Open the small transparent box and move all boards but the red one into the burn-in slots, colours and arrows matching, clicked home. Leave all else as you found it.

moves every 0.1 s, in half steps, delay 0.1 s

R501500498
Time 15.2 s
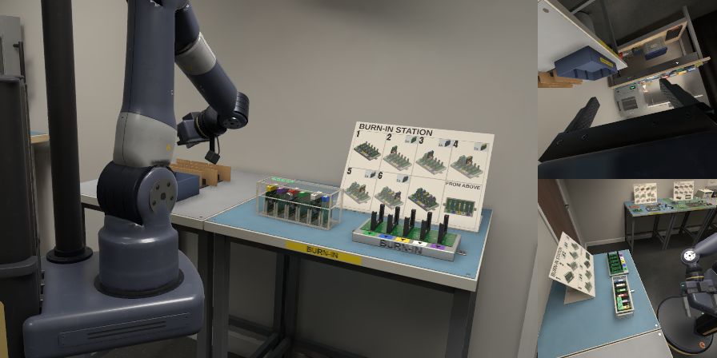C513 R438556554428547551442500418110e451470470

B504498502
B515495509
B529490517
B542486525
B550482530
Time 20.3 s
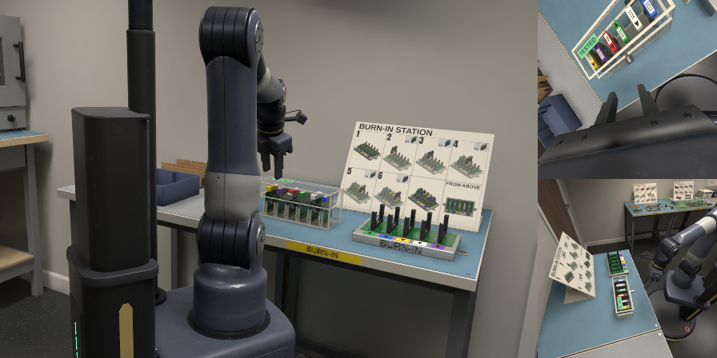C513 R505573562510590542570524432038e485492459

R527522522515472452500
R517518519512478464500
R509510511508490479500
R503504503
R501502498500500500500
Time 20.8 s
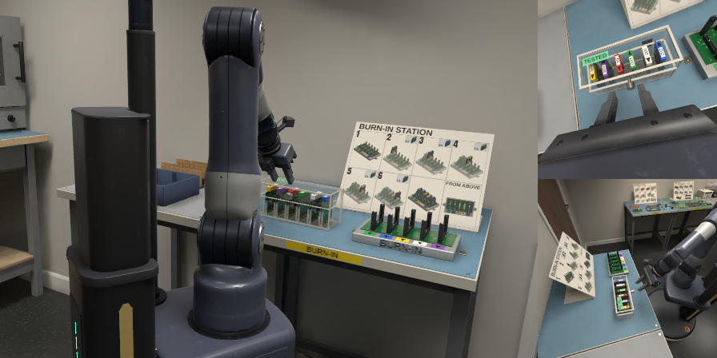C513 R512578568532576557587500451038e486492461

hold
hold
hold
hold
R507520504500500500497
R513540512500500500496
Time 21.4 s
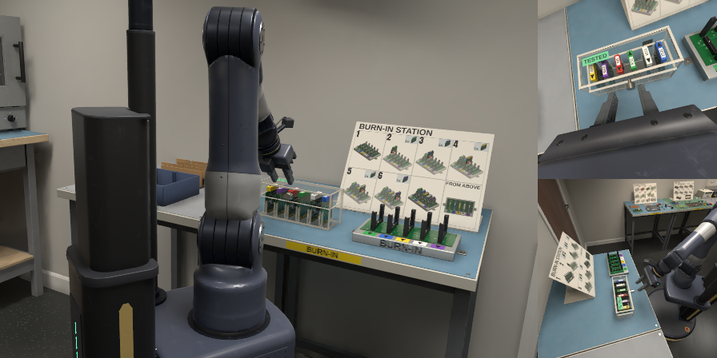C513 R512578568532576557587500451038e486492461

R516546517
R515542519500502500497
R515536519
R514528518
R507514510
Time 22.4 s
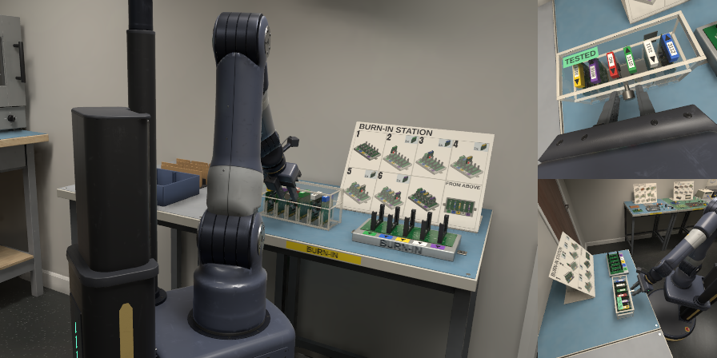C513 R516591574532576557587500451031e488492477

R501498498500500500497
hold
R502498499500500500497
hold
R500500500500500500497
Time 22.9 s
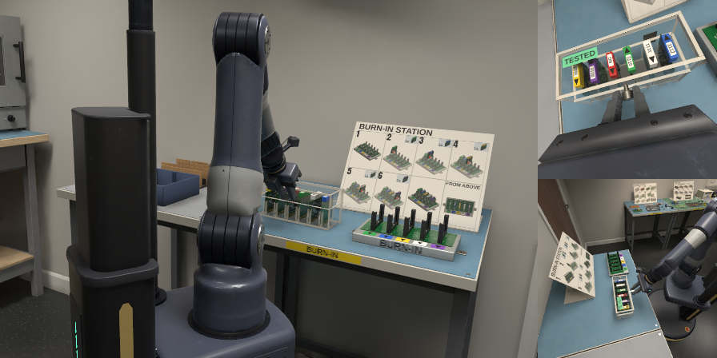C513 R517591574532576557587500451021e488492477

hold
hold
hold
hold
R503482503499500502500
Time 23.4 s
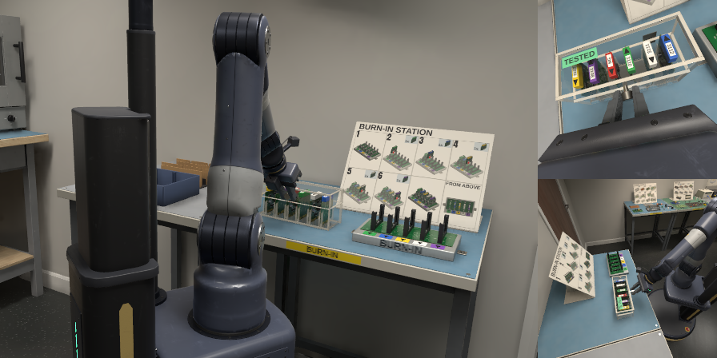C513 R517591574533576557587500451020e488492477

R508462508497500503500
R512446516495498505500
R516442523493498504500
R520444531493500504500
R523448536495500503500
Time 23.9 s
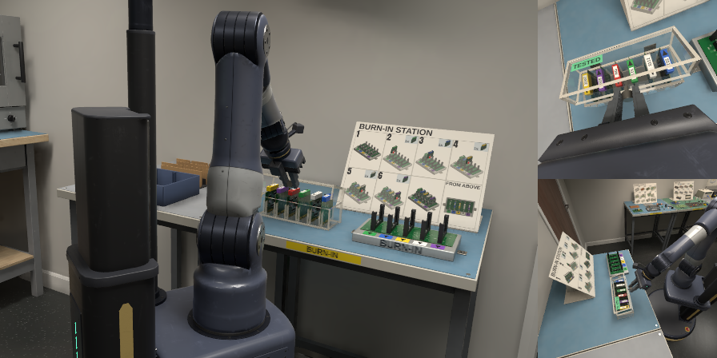C513 R519582577530579553587500451020e488492474

R528454541495500503500
R529460545493500504500
R532470548493500504500
R534478551495500505500
R535486553495502505500
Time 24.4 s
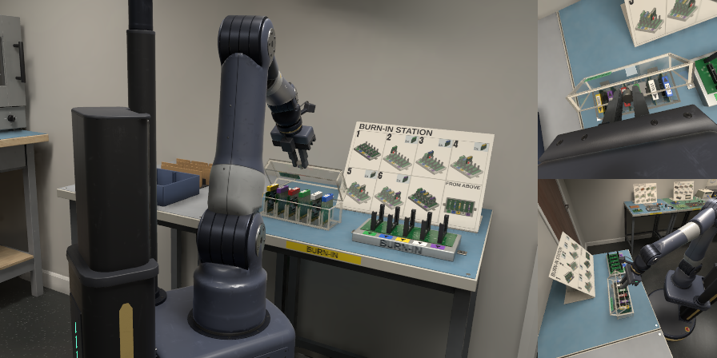C513 R524571588527584548587500451020e491493483

R536494556493502504500
R536504556493500504500
R534512551493500504500
R527516543
R520516531496502501500
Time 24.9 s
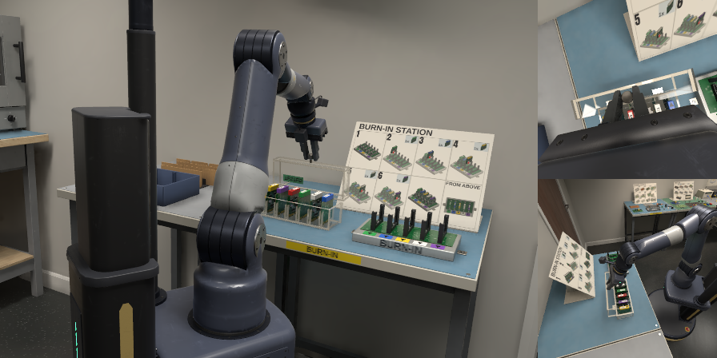C513 R533568603523588542587500451020e497498500

R511512513498500501500
R503506503
hold
hold
R499502496498502499512
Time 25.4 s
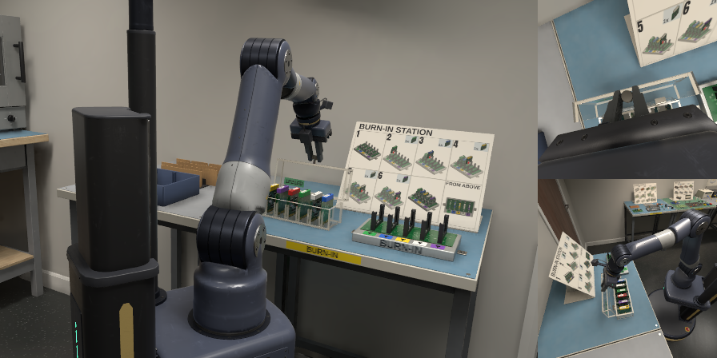C513 R536571609522589540587500451020e499501506

hold
R499500496500500500500
hold
R498488493500500500496
R492470483
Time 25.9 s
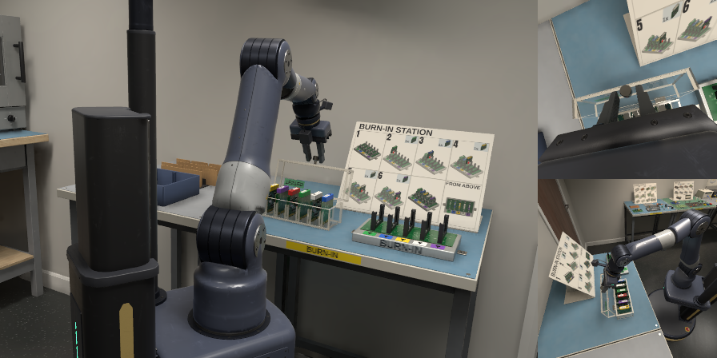C513 R536571608522589539587500451032e499501506

R485466465495500503495
R477482440485500510500
R475508427475500516500
R472526422470500519500
R476542431467500520500
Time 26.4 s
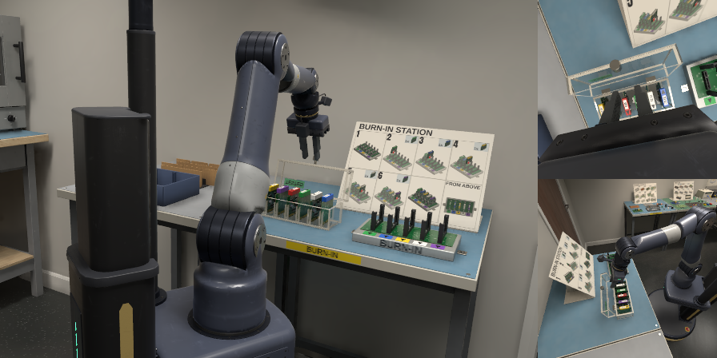C513 R531568595515595527587500451027e497498500

R484556448467500520500
R489564466470500519500
R493558481477500516500
R496542491485500510500
R499518496
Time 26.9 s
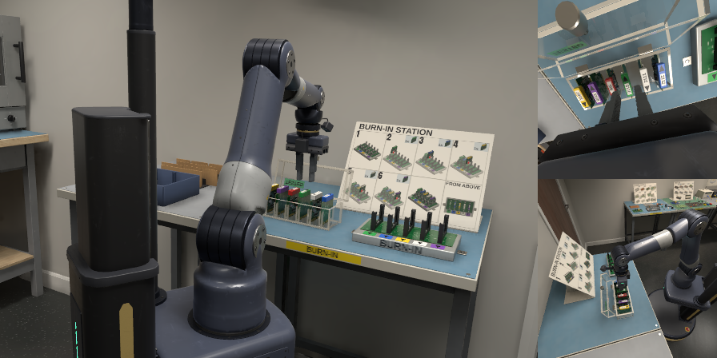C513 R528583585500600502587501451027e501501506

hold
R501498498
hold
hold
hold
R501498496
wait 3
R501512498499502502500
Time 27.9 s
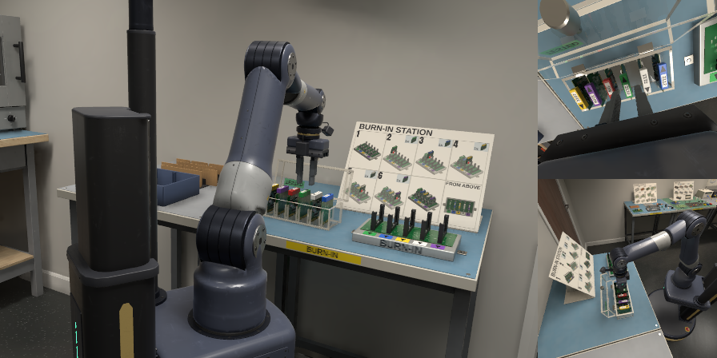C513 R528584585499600500587501451027e501502507

R500524500
R500530500
R500528500
R501526498
R499522496
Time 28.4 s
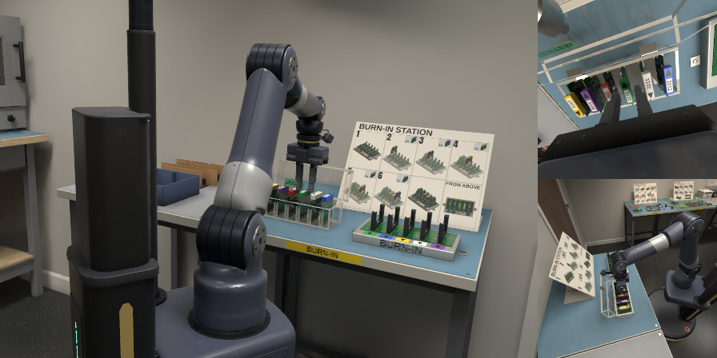C513 R528590585498600500587501451027e502504510

R499514498
R501504498
hold
R501498496500500500473
hold
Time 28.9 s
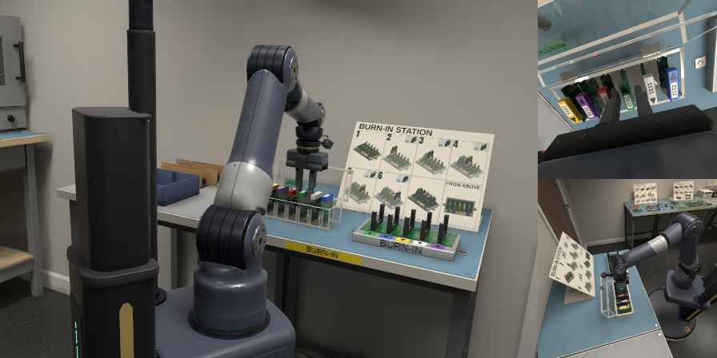C513 R528593585498600500587501451027e503504510

hold
hold
hold
hold
R501472498
R501444498
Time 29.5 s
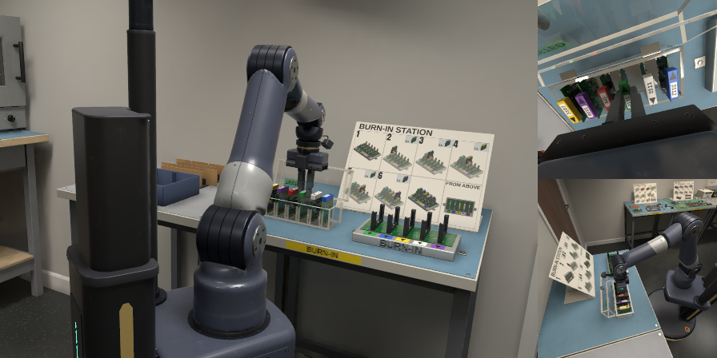C513 R528593585498600500587501451013e503504510

R499420498
R501410498
R503402497
R508408494500506500500
R518432486500536500500
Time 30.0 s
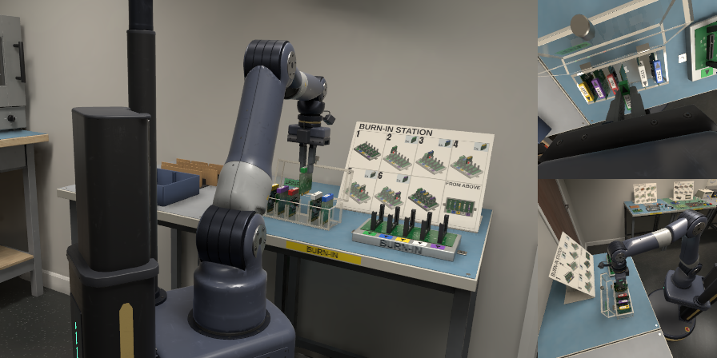C513 R528573585499600500587501451013e501502506

R533462478500566500500
R543482473500586500500
R550494470499594498500
R550500468499598498500
R550500468500598500500
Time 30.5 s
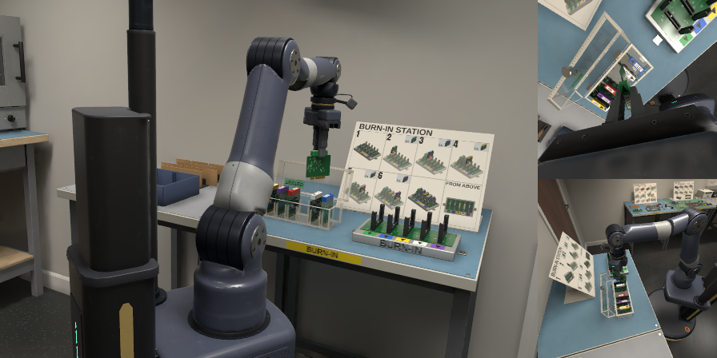C513 R537563580499600500544501410013e503501503

R553498467501596498500
R552498469501596498500
R550498468501598498500
R550498468501598498500
R550498468501596498500
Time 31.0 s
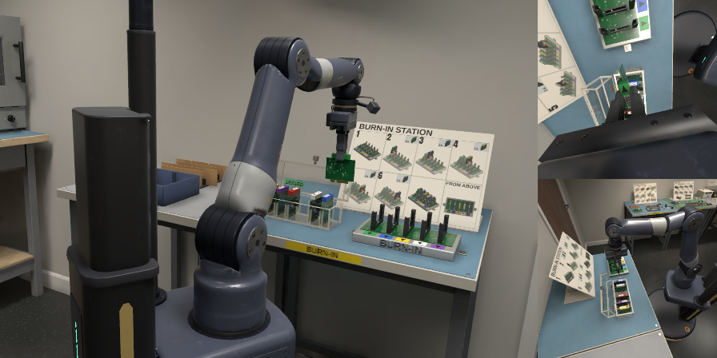C513 R552563573499600500455500411013e508500500

R550498468500596500500
R550498468500596500500
R550500468501598498500
R550502470501598498500
R545504473501592498500
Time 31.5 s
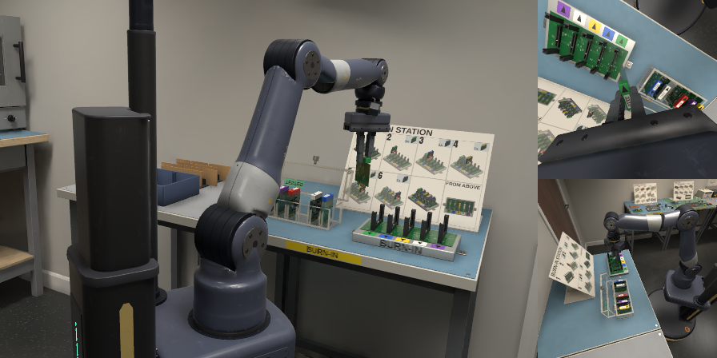C513 R566563565500600501402500481013e513501499

R540516476500578500500
R531528480500562500500
R518538486501534498500
R508540492501512498500
R503526497
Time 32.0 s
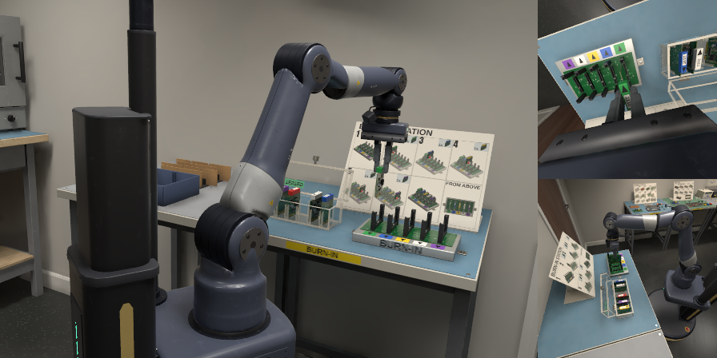C513 R575568561500600501409500542013e517503498

hold
hold
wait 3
R497498497
hold
hold
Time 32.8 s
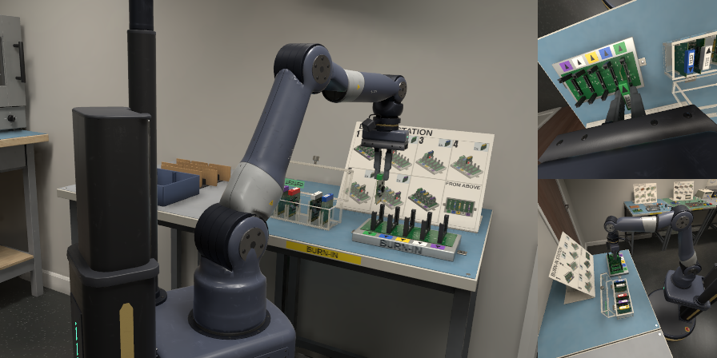C513 R576572560500600501410500544013e518503499

hold
R501506498
R501514498
R501520498
R501520498
R501522498
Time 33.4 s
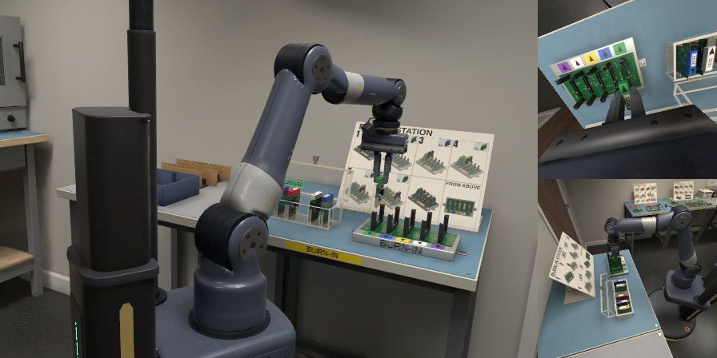C513 R576575560500600501410500544013e518503499

R501526498
R501532498
R499540498502498501500
R498538499
R498532499
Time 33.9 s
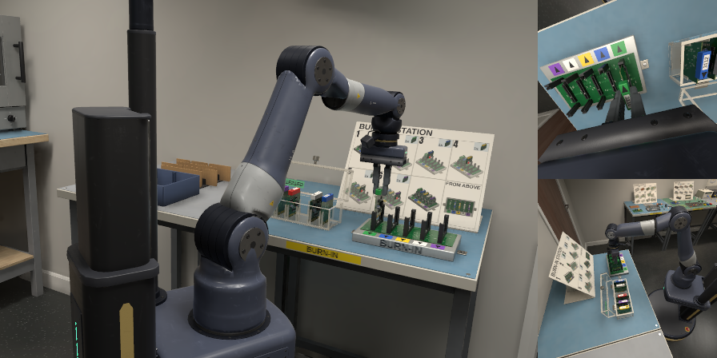C513 R576582560500600501410500544013e519504500

R498526499500500500500
R498524499
R500524500
hold
hold
R500510500
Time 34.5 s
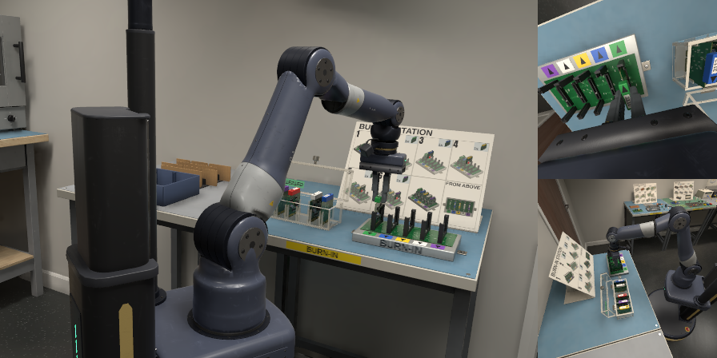C513 R576588560501600501410500544013e520505501

R500498500
R500492500
R500488500
R500486500
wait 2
R500486500500500500514
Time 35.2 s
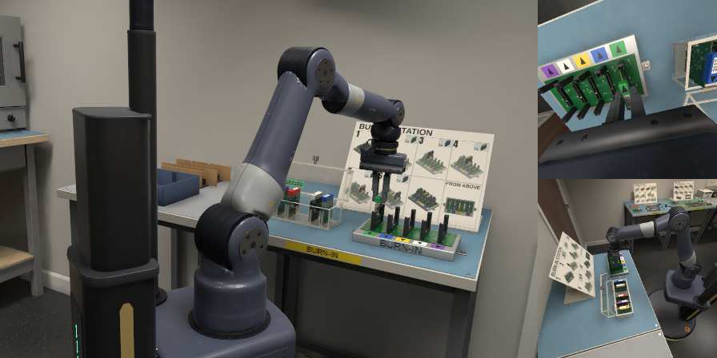C513 R576587560500600501410500544013e520505500

hold
hold
hold
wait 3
R499500498
R499486498
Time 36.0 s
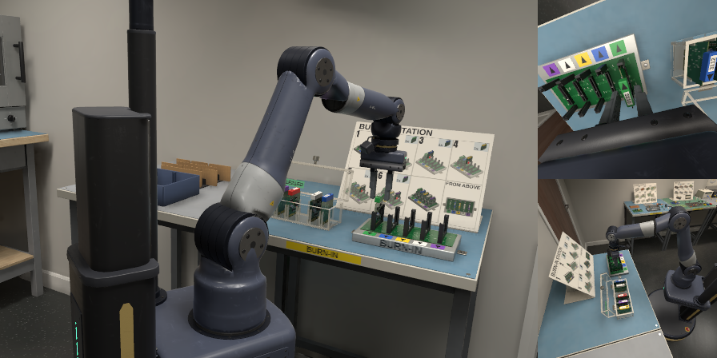C513 R576586560500600501410500544027e520504500

R499464498
R493450502500488500500
R484454506500466500500
R476466510500440500500
R471482513500420500500
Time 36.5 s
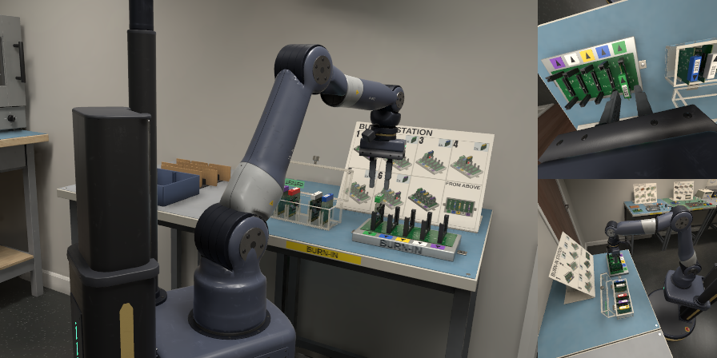C513 R575577561500600501406500533027e518503499

R469494514500408500500
R467502516498406499500
R467504516498404501500
R467504516499406502500
R467504516502406501500
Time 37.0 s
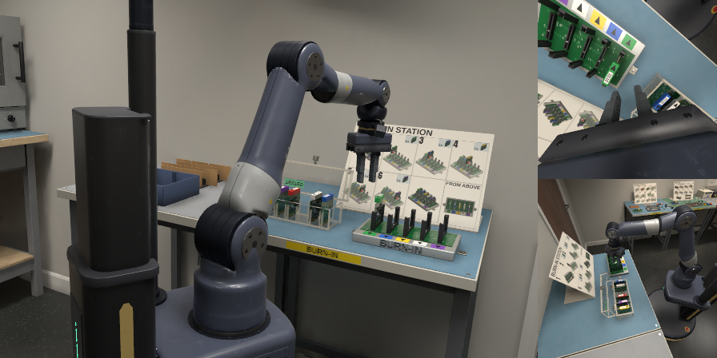C513 R566576565500600500412500453027e514502500

R464504517502404501500
R465504515500404500500
R467502516500406500500
R467502516499406502500
R466504517499406502500
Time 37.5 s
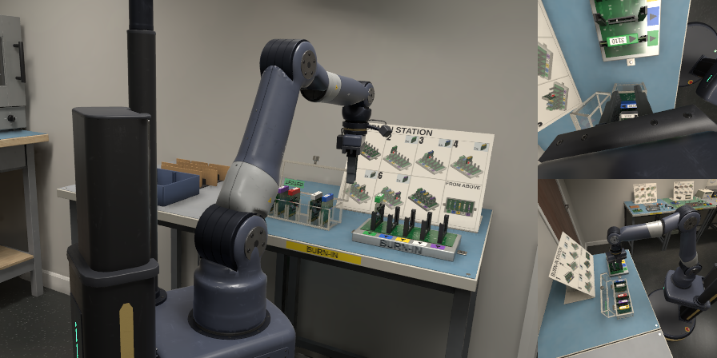C513 R557577570500600501481501402027e510501500

R466506517500404500500
R465504515500404500500
R467504514500404500500
R471506513501406502500
R476516510501426502500
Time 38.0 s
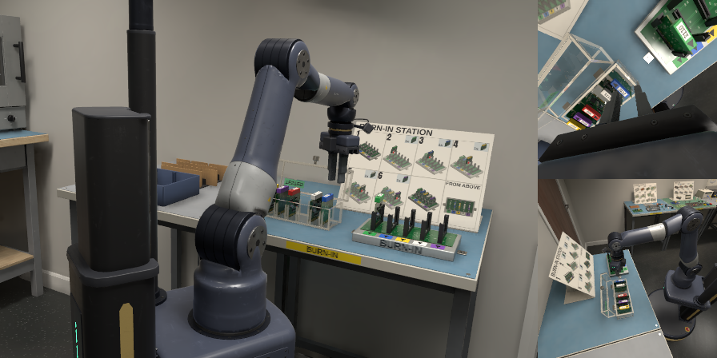C513 R548579574499600500565501424027e507501502

R484528506500462500500
R493528502500488500500
R498514499
hold
hold
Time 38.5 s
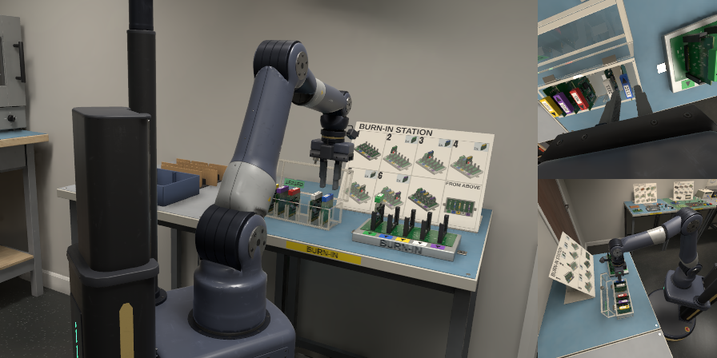C513 R544584576498600500587502451027e507502504

R498510499501500498500
R498524499
R498528499
R501526498
R501526498
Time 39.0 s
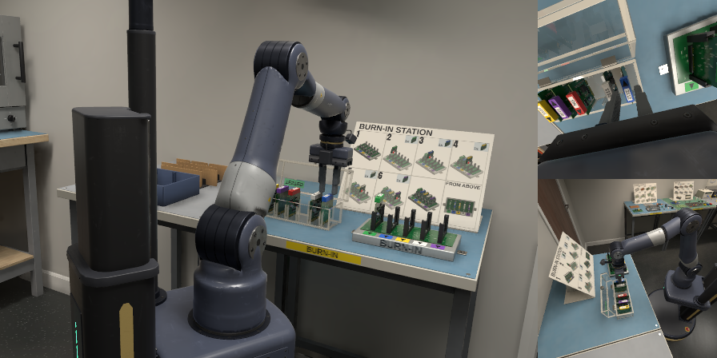C513 R544588577499600500587501451027e507502505

R501524498
R499514498
hold
hold
R501498498500500500473
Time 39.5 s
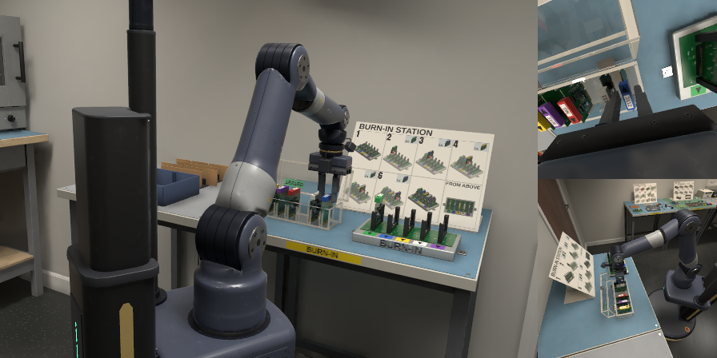C513 R544593577499600500587501451027e508503506

R501498498
hold
hold
hold
hold
R501472498
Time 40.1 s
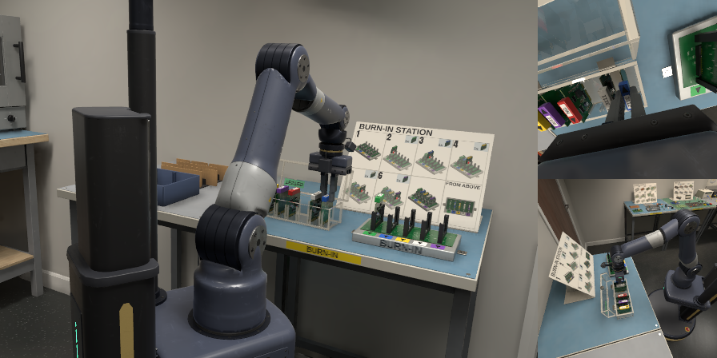C513 R544593577499600500587501451013e508503506

R501446498
R499422498
R501410498
R504404495
R511410491500508500500
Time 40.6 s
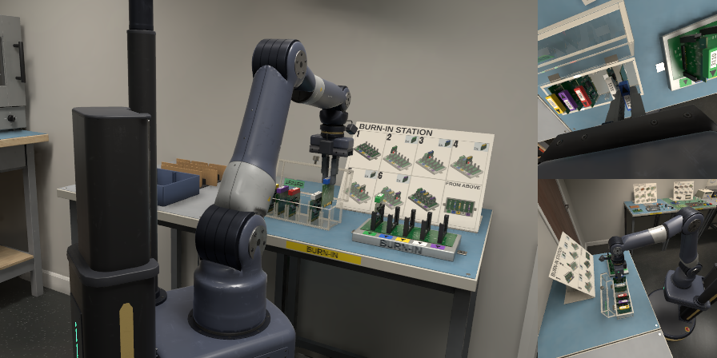C513 R544578577499600501587501451013e506501503

R520436487500540500500
R528468483500572500500
R538490477500590500500
R542496475500596500500
R545498473500596500500
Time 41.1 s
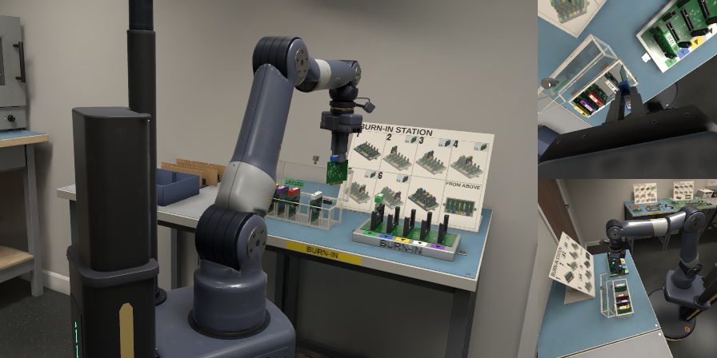C513 R549564574499600501564501423013e507500500

R543498473501594498500
R543498473501596498500
R545498473501596498500
R545498473500596500500
R545498473500596500500
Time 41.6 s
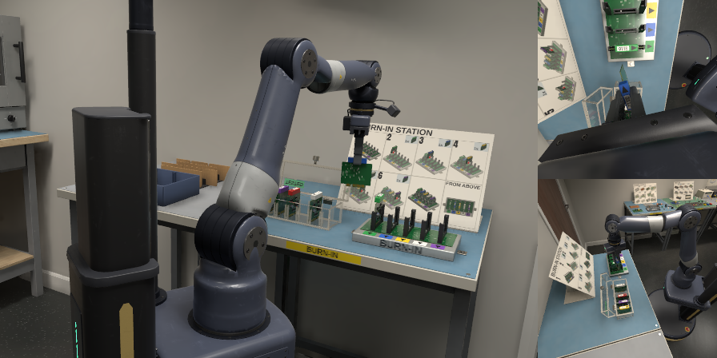C513 R562564567500600501471501404013e511501499

R545500473500596500500
R542500475501596498500
R542498475501596498500
R542498475501596498500
R541500474500596500500
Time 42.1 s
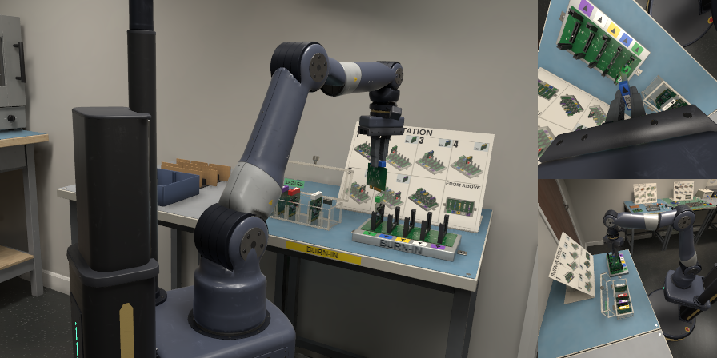C513 R574564561500600501407500464013e517503498

R538506475500592500500
R533516478501578498500
R527528485501560498500
R516536488500534500500
R508540494
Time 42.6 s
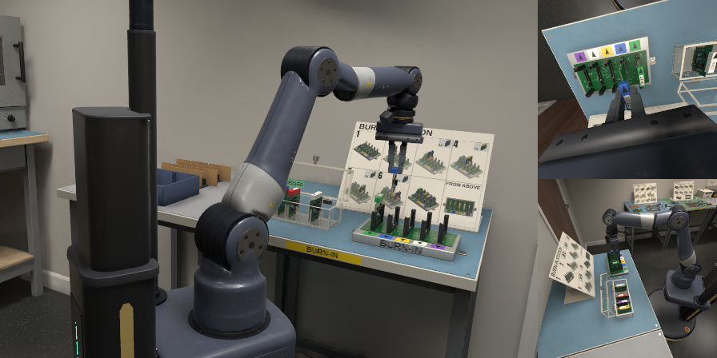C513 R584568556500600500408500539013e522505498

R501524496
hold
R499498498
hold
R499500498
R499508498502500501500
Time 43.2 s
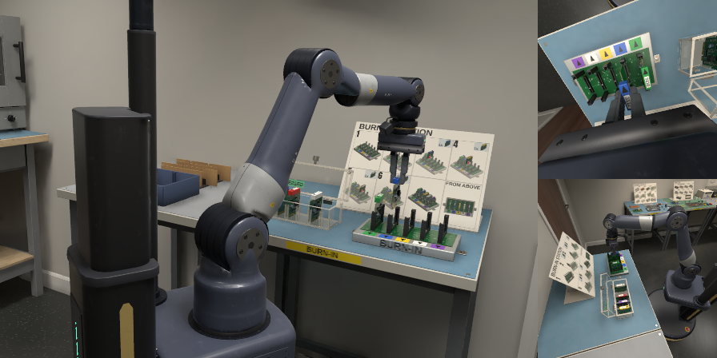C513 R586573555500600500410500544013e523505498

R501516498
R501522498
R499526498
R498534499
R500540500
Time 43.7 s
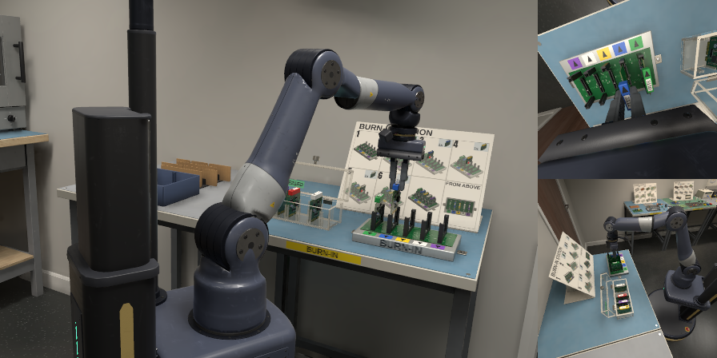C513 R586578555500600501410499544013e523505499

R498542499
R499536498
R498532499
R498526499502500501500
R500526500
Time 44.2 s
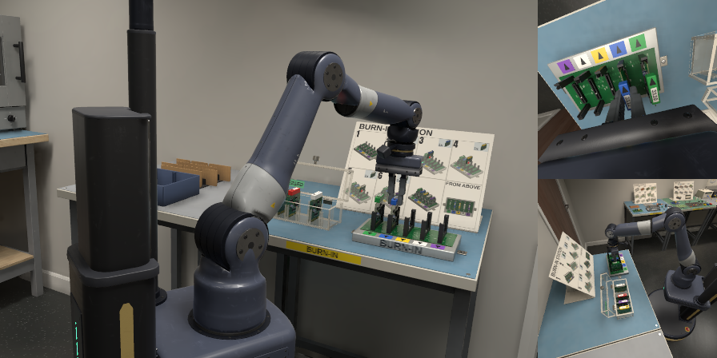C513 R586588555500600501410500544013e525507500

hold
hold
R500512500
R500500500
R500494500
R500490500
